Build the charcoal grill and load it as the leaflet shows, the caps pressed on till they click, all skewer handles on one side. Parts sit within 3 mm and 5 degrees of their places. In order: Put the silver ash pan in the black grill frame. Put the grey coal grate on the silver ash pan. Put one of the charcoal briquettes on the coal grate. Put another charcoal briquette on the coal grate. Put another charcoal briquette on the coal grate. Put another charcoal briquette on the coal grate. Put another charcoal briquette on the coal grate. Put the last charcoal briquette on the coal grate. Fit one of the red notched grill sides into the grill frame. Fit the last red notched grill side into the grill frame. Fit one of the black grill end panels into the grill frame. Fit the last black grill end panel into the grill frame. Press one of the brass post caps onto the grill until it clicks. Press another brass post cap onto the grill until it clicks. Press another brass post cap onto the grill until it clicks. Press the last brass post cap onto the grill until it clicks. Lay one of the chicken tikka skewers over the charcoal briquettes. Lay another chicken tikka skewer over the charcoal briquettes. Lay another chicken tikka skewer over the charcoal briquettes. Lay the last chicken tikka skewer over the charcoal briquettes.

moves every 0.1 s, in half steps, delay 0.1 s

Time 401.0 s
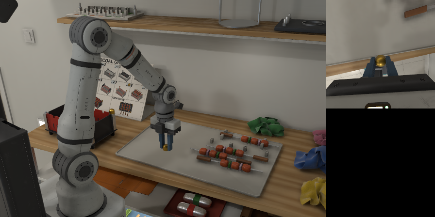C525 R496674532500600500581500441025e444551488

R395472559500498502500
R395472559
R395474559
R395474561
R395474561500498502500
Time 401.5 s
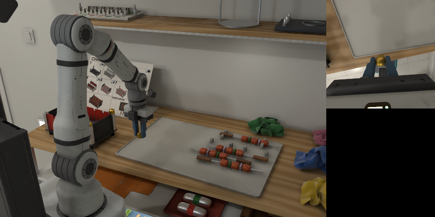C525 R468667547500600500582499442025e434549485

R395474561
R393476559
R393476561502498502500
R393478561
R393480559
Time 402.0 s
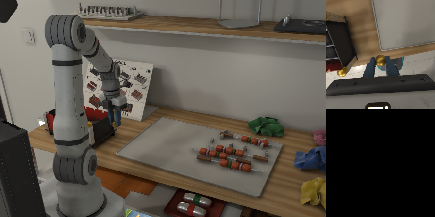C525 R442661562500600500583499443025e429549487

R393482559
R393482559500498502500
R393484559
R391486560
R391488560
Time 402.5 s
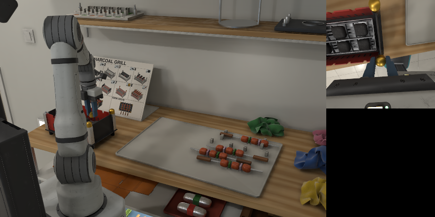C525 R416656576500600500583500445025e423551497

R391490558
R391492558500498502500
R391494558
R391496558
R391500556500498500500
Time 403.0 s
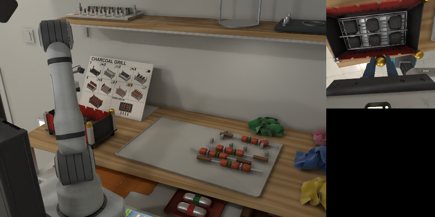C525 R389654590500600500584500445025e414556510

R391504556
R394512553
R410522547
R430528536
R455534524
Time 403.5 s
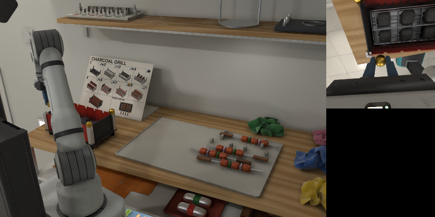C525 R363656603501600499584499446025e400567525

R474534514
R489524506
hold
hold
hold
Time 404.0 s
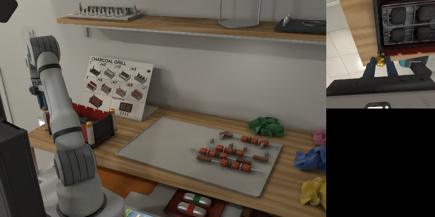C525 R356662607500600499584500446025e395572530

hold
hold
R502504500
R502508500
R500512500
R500512500
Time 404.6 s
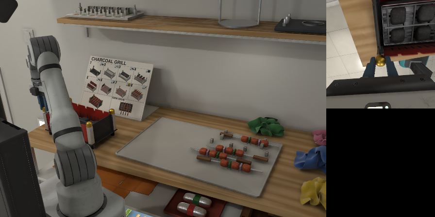C525 R356663607500600499584500446025e395572530

R500512500
R500512500
R500510500
R500510500
R500512500
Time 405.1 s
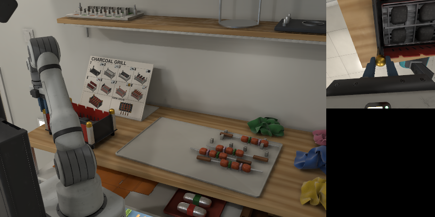C525 R356666607500600500584500446025e395573530

R500516500
hold
hold
R500506500
R500500500
R500496500
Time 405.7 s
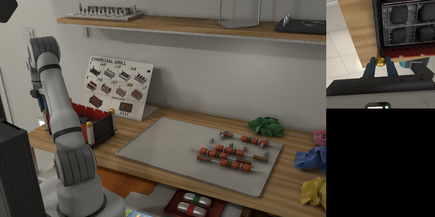C525 R356666607500600500584500446025e395573530

hold
hold
R500496500500500500514
R500496500500500500513
hold
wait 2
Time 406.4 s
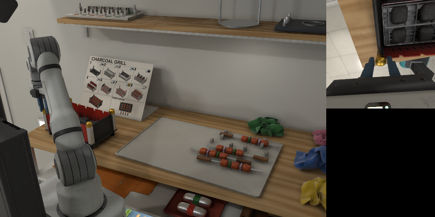C525 R356665607500600500584500446036e395573530

hold
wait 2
R504478499
R512456496500500500495
R538444485500502500500
R567450472500506500500
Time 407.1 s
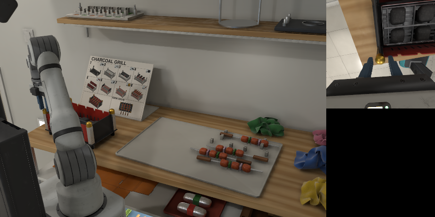C525 R357661607500600500584500446038e396572529

R592468465500512500500
R604484461500518500500
R609502456500522500500
R609508456500526500500
R609512456500528498500
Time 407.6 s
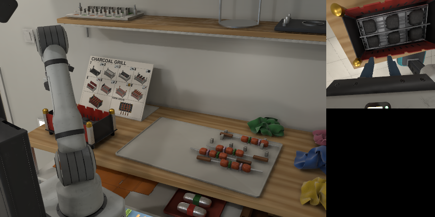C525 R379655598499600500577501437033e408561518

R607514459500528498500
R607516459498528500500
R607516459498528500500
R607516459500526498500
R607516459500526498500
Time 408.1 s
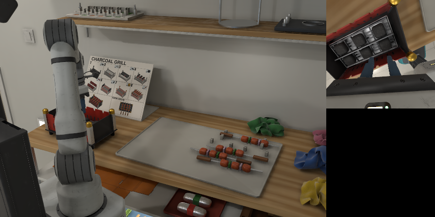C525 R406658588499600500560500420033e420555508

R607514459500528498500
R609514458500528500500
R607516459500528498500
R607516459500528498500
R607516459500528498500
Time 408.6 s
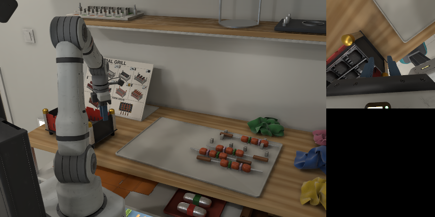C525 R433662577499600500539501408033e428552501

R609516458500526500500
R609516458500526500500
R609516458500528498500
R609516458500528498500
R609516458500528498500
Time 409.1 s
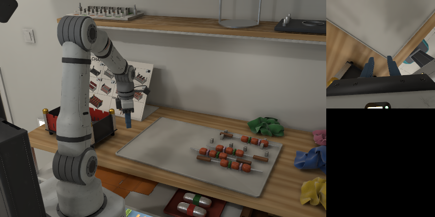C525 R459667567499600501516501401033e435551497

R609516458500528498500
R610518460498528498500
R609518458498526498500
R609516458500526498500
R609516458500528498500
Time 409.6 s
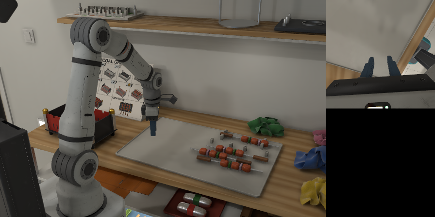C525 R486671556499600500492500400033e445553498

R609516458500528498500
R610518460500528498500
R609518458500526498500
R609520458500524500500
R606522461500522500500
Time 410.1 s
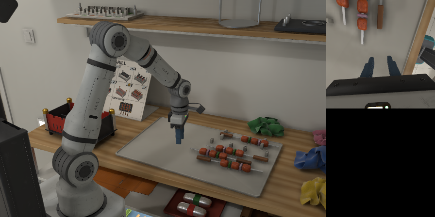C525 R513675546499600501468501405033e459557499

R592522467500516498500
R575520471498508498500
R554520480500504498500
R539522487
R519514493
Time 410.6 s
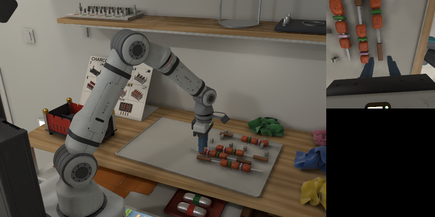C525 R534681538499600501457500410033e473564500

hold
hold
hold
hold
R500512500
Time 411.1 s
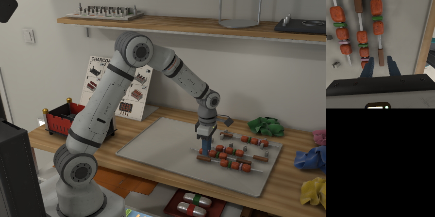C525 R537682537500600501457501410033e475565500

R498524500498500500500
R498538500
R500542500
R500538498
R500530498
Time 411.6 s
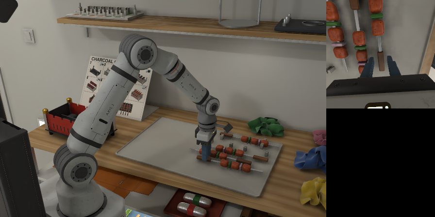C525 R537690537500600500457500410033e478568502

R500516500
hold
hold
R500500500500500500467
hold
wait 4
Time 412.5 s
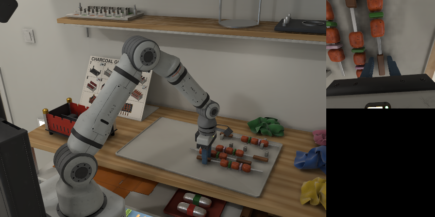C525 R537693537500600500457500410033e480570503

hold
hold
hold
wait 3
R480488503
R459478508500498500500
